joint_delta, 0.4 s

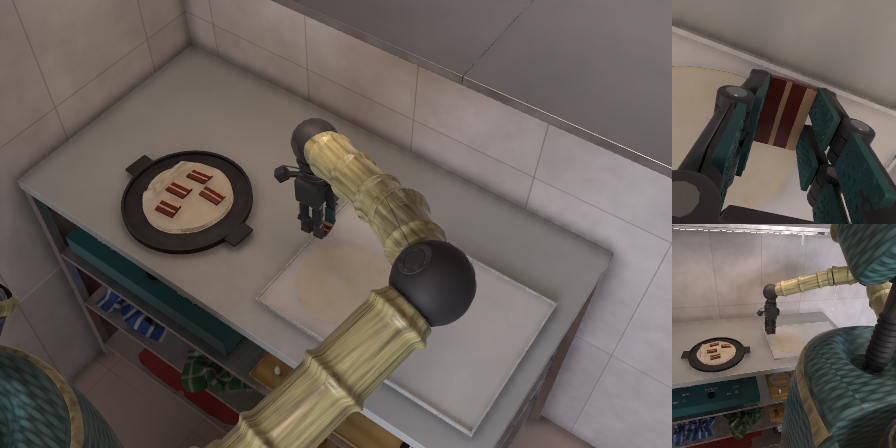R joints 112 20 59 90 -67 -69 -32, 796 2 79, -1 0 -100, 100 3 -1, 31. Torso joints 552. Camera -16 -600 1340, 51 35 -78, 55 -83 -1

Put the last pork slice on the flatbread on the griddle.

R496425520492509505572499
